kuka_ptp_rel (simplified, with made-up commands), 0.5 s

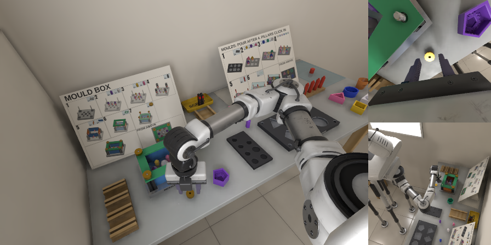R joints 37 90 -85 137 -86 94 -51, 521 172 39, 0 0 -100, -47 -88 0, 45. Torso joints 554. Base. Camera 237 259 597, 70 -25 -67, -43 -90 -11

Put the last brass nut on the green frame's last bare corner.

PTP_REL {A1 0.25, A2 -1.24, A3 -3.38, A4 0.17, A5 -3.30, A6 -1.39, A7 -0.20}
